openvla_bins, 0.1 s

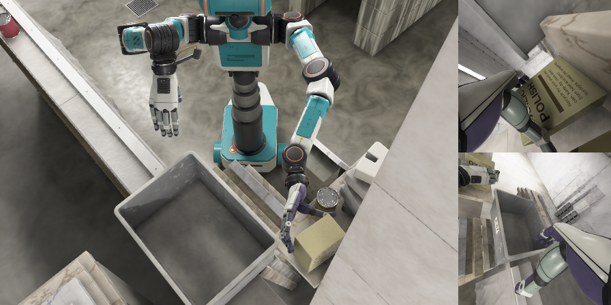R -148 -103 1205, 8 48 87, -7 88 -47, 93, tips 15 -10 122, 21 103 119, 4 105 123, -13 105 119, -28 101 98. L 223 216 1129, 62 66 -42, 78 -57 24, 93, tips 15 30 109, 21 -122 107, 4 -123 111, -13 -123 108, -30 -117 85. Camera 2361, -8 -48 -87

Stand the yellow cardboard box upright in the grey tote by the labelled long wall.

128 128 128 128 128 128 255 128 128 128 128 128 128 128 128 128 128 128 128 128 128 128 128 127 128 128 128 128 255 129 128 128 128 130 130 128 131 130 128 131 130 128 131 130
